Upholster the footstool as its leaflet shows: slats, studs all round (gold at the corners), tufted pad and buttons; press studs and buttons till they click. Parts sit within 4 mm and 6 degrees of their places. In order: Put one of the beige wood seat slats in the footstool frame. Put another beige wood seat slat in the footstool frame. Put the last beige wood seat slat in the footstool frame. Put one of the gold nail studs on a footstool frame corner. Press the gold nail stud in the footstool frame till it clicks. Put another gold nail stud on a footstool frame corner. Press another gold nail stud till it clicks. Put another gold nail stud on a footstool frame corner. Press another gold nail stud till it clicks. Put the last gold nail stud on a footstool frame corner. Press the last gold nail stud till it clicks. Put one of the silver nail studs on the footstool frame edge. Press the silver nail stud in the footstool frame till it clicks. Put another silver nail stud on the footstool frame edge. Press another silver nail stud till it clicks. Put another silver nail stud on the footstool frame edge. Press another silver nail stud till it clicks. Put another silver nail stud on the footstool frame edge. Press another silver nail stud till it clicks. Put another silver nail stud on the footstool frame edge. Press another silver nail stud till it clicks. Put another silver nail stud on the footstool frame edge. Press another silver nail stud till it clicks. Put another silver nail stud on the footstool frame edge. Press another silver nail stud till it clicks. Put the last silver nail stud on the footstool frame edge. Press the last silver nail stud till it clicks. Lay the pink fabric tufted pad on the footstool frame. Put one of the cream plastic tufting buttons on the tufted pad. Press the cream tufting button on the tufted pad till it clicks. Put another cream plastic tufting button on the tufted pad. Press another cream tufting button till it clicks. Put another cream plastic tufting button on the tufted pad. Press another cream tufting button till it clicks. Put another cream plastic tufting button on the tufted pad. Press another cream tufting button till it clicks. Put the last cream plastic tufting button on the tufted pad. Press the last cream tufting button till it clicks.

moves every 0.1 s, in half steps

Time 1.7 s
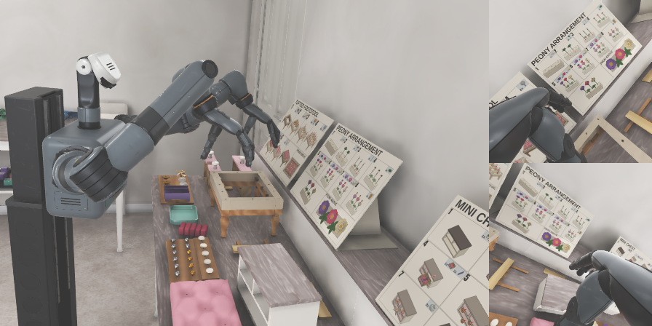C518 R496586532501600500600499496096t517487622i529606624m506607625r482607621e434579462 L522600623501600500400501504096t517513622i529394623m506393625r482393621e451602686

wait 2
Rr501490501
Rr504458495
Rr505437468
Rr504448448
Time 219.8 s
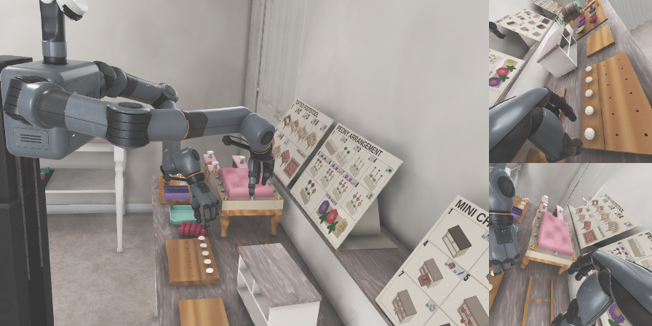C518 R520616563500600500531500595076t517501624i528593625m506593625r487540566e442560489 L481664589507600507431500572017t517477623i526430625m506456575r487460566e429579679

L495544496
L497522499
L500506500500500500500
hold
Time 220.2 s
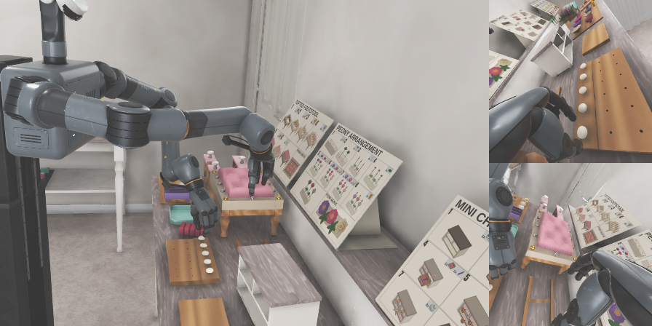C518 R520616563500600500531500595076t517501624i528593625m506593625r487540566e442560489 L481670588507600507433500574017t517477623i526430625m506456575r487460566e429583677

hold
hold
hold
L501500502
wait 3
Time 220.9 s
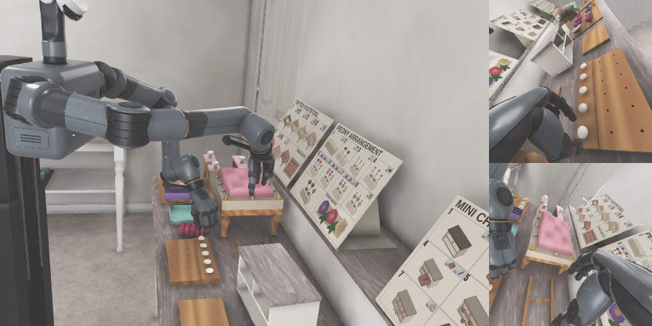C518 R520616563500600500531500595076t517501624i528593625m506593625r487540566e442560489 L481670588507600506433500574017t517477623i526430625m506456575r487460566e429583677

L500508500
L500518500
L500524500
L500524500
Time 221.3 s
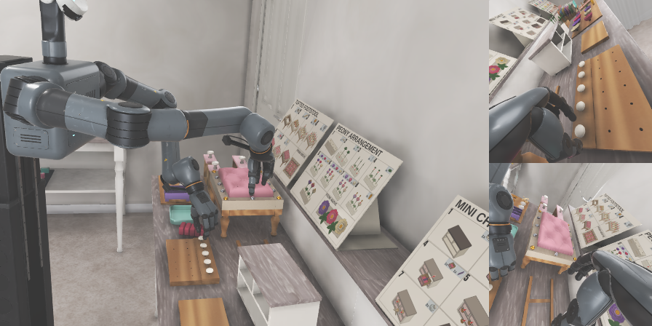C518 R520616563500600500531500595076t517501624i528593625m506593625r487540566e442560489 L481673588507600506433500574017t517477623i526430625m506456575r487460566e429585676

L500518500
L500510500
hold
hold
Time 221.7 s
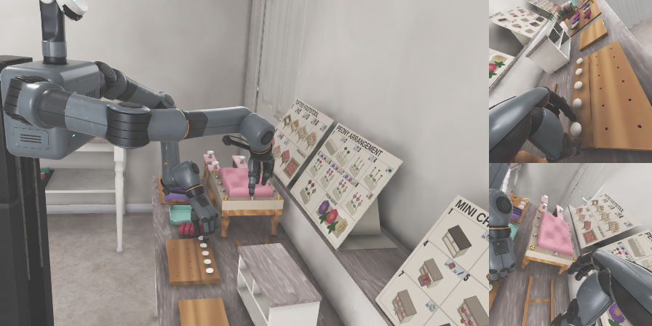C518 R520616563500600500531500595076t517501624i528593625m506593625r487540566e442560489 L481676588507600507433500574017t517477623i526430625m506456575r487460566e428587676

hold
L498502501
hold
hold
L499500498
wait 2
Lt500498500i500503500
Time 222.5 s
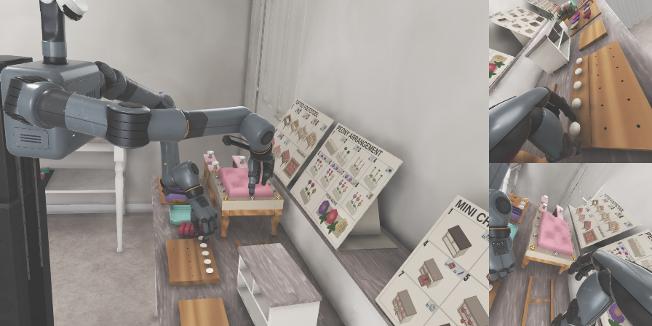C518 R520616563500600500531500595076t517501624i528593625m506593625r487540566e442560489 L481677588507600507433500574017t517477623i526430625m506456575r487460566e428588676

Lt500495500i499505500
hold
Lt500496500i500505500
Lt500497500i500505500
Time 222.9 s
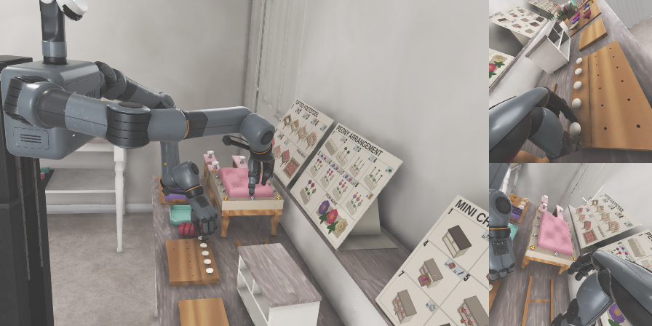C518 R520616563500600500531500595076t517501624i528593625m506593625r487540566e442560489 L481677588507600507433500574010t517472623i525436625m506456575r487460566e428588676

Lt500497500i500501500
Lt500499500
Lt500498499i499505498
Lt501494498i499510497m500500497r500499498
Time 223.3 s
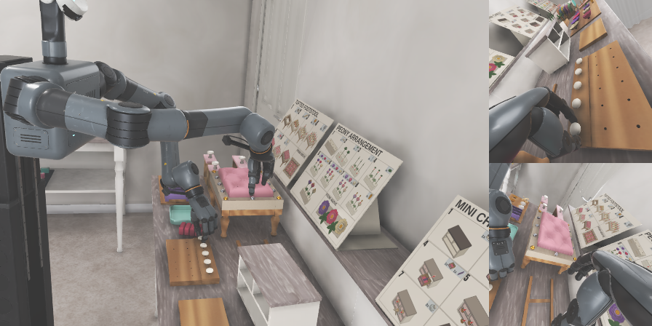C518 R520616563500600500531500595076t517501624i528593625m506593625r487540566e442560489 L481677588507600506433500574008t517471623i525436625m506456575r487460566e428588676

Lt501491497i499513496r500500497
L498496501t501491498i499511497m500500497
L498482501m500500497r500500497
L499464503t501495499i499507498m500500497r500500497
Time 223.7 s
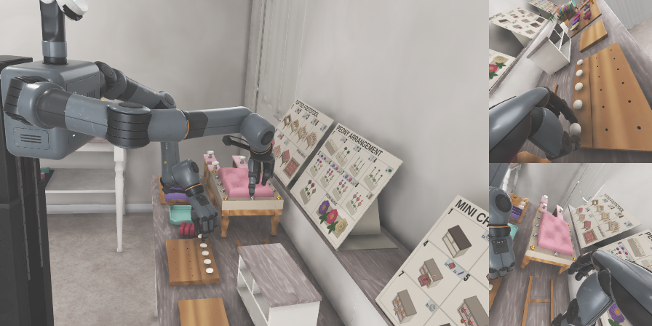C518 R520616563500600500531500595076t517501624i528593625m506593625r487540566e442560489 L481674588507600506433500574007t516471623i525438625m506456571r487460563e428587676

L501444506t502497500i500504499m500500497r500500497e507456514
L503426510500498500500m500500497r500499497e508442519
L507412517500496500500
L508402523500496500500t501495499
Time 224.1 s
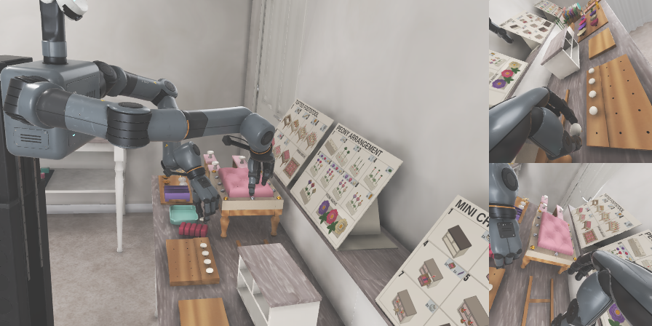C518 R520616563500600500531500595076t517501624i528593625m506593625r487540566e442560489 L481660591508599506432501573008t517472624i525438625m506456567r487459559e428576681

R500498500 L509398529500496500500t501494498i500505498m500500499
L509402534501494502500t501493498i499506498m500500498r500499499
L514410544501494502500t501492498i499507498m500499498
L519418558501494502500t501491498i499508498m500499498r500499498
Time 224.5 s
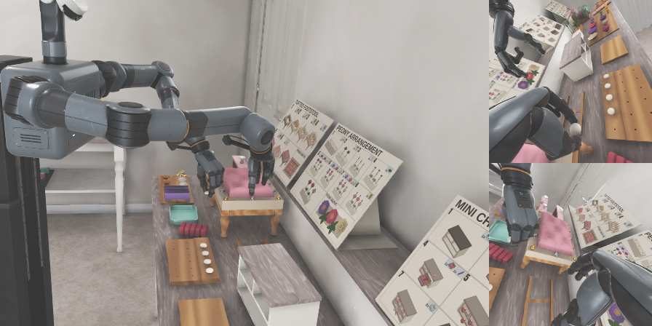C518 R520616563500600500531500595076t517501624i528593625m506593625r487540566e442560489 L484639598507600507429501570008t516471623i525438625m506456566r487458558e424560687

L524436575500494500500t502490498i499509497m500499498
L526456588500494500500
L529476598500494500500t502492498
L533490600500494500500t502495499i500505499
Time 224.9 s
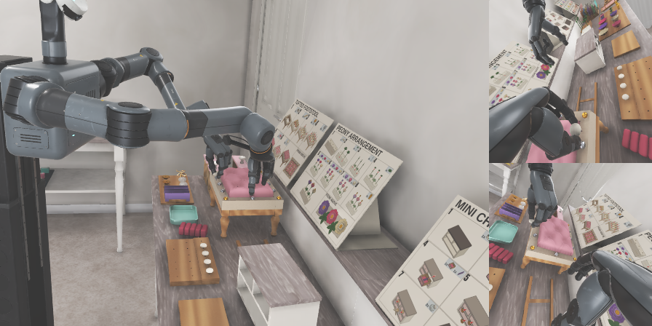C518 R520616563500600500531500595076t517501624i528593625m506593625r487540566e442560489 L490629619507600507426501567008t516471623i525439624m506455564r486458557e412548692

L534500602501494502500i500504499m500501501r500500501
L531502601501494502500t502494499i500505499m500501502
L530502600502494499500t501493498i499507498
L530500600502496499500t501492498i499508498m500499500
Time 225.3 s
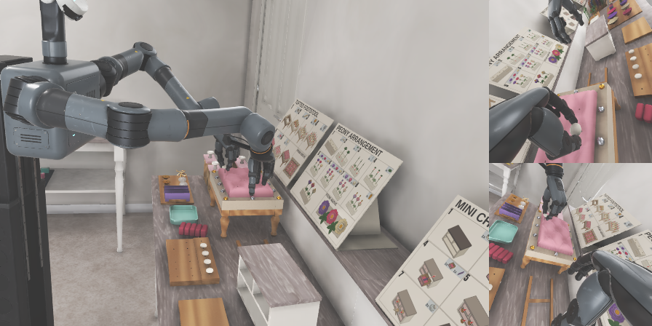C518 R520616563500600500531500595076t517501624i528593625m506593625r487540566e442560489 L496629641507599508423500564008t516471623i525438625m506456565r487457558e406543694

L528500596500496500500t501491498i499509497m500499499r500500499
L526502588500494500500t502490498i499510497m500500498
L518512560m500500499e505494497
L510518531
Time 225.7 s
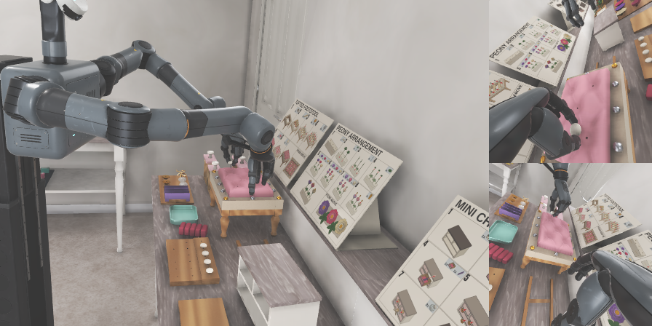C518 R520616563500600500531500595076t517501624i528593625m506593625r487540566e442559489 L501631657506600507421501562007t516471623i525438625m506455564r486458557e404542694

L506512511t502493498i499507498
Lt502496499i499504499m500500501
Lm500501502r500500502
L498498501m500501503r500501502
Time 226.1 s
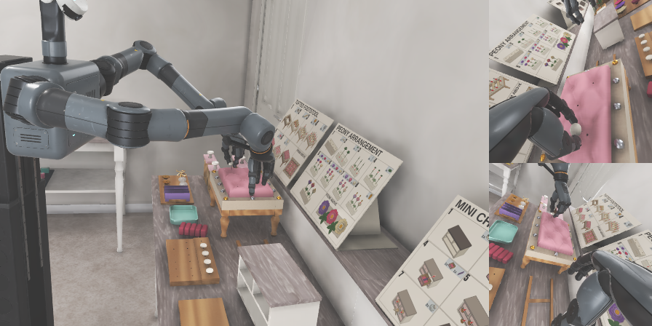C518 R520616563500600500531500595076t517501624i528593625m506593625r487540566e442559489 L501632658506600508421500562008t517471623i525438625m506456565r487458558e405542694

L498500501503500501500r500501502
L501506497509500504500
L503512496515500508500
L501514497511500508500
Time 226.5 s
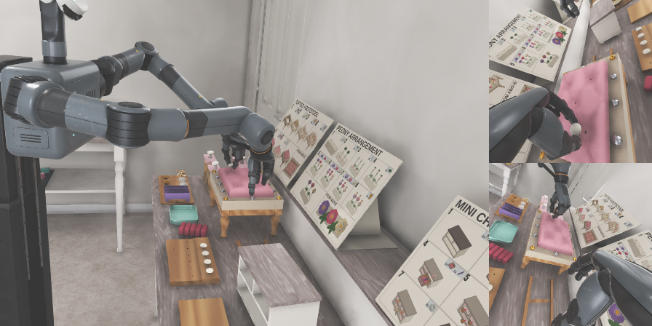C518 R520616563500600500531500595076t517501624i528593625m506593625r487540566e442559489 L501633658502599515421493561008t517471623i525438625m506456567r487459559e407543693

L500514500
L500514500
L499514498
L497512499
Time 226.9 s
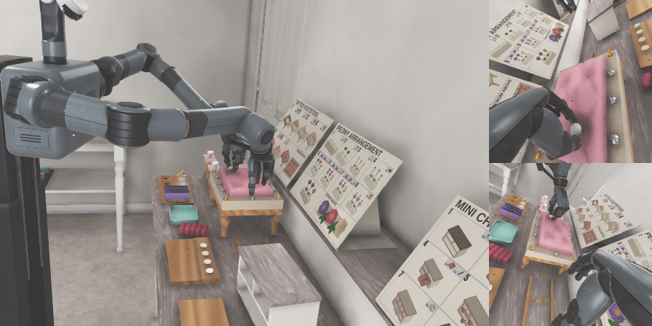C518 R520616563500600500531500595076t517501624i528593625m506593625r487540566e442559489 L501636657501599515421492561008t517471623i525438625m506456567r487459559e409544693

L498510501
L500506500
hold
hold
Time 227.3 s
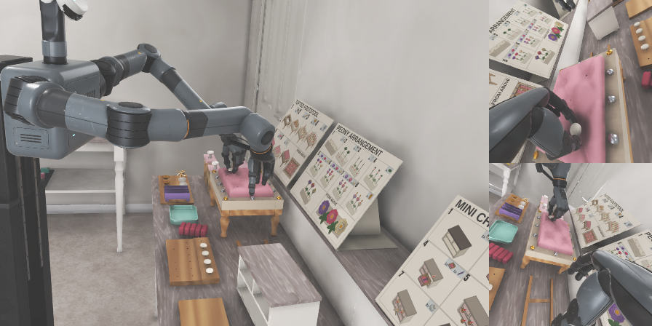C518 R520616563500600500531500595076t517501624i528593625m506593625r487540566e442559489 L501638657501599515421492561008t517471623i525438625m506456567r487459559e409545693

hold
L500502500t501498499i500502499
Lt500501500i500501500
L500502500i500499500
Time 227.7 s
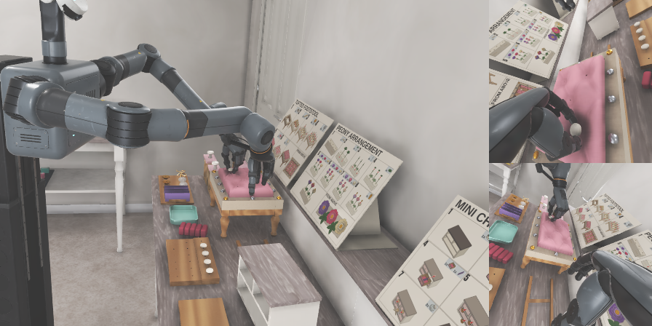C518 R520616563500600500531500595076t517501624i528593625m506593625r487540566e442559489 L501638658501599515421492561009t517472623i525438625m506456567r487459559e410545693

Lt500501500i500498500
Lt500502500i500497500
L500498500t500503500i500496500
L500486500t500505500i501491500m500500503r500501503
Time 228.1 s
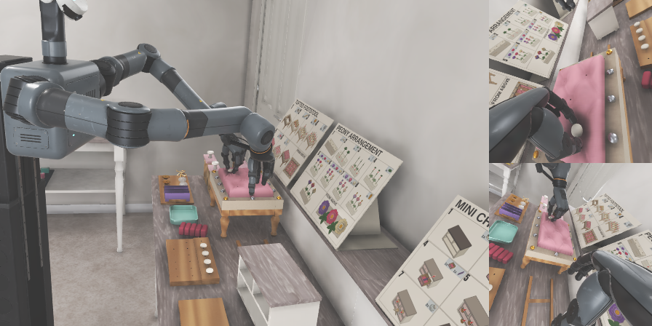C518 R520616563500600500531500595076t517501624i528593625m506593625r487540566e442559489 L501638658501599515421492561013t517475623i525435625m506456567r487459559e409545693

L498474501t500503500i501491500m500500505r500501505
L489478510508498507500t500501500i500495500m500500506r500501505
L481492519513498516500i500500501m500500505r500500504
L483502520513498516500i500502500r500500503
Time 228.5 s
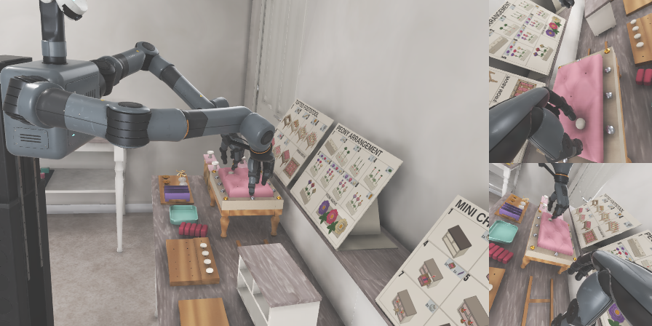C518 R520616563500600500531500595076t517501624i528593625m506593625r487540566e442559489 L498634661494598521421483560018t516477623i526429625m506456574r487460565e408543693

L491508514512498514500
L496516505
L498522501
L498524501
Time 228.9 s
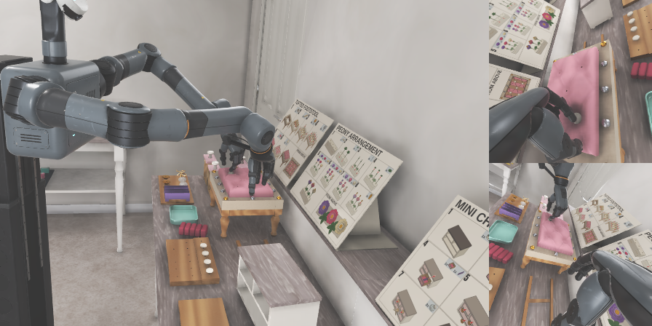C518 R520616563500600500531500595076t517501624i528593625m506593625r487540566e442559489 L498637662490596524422477558016t517477623i525433624m506456574r487460567e410544692

L496524502
L495522503i500495501
L496520505i500493502
Li501491503
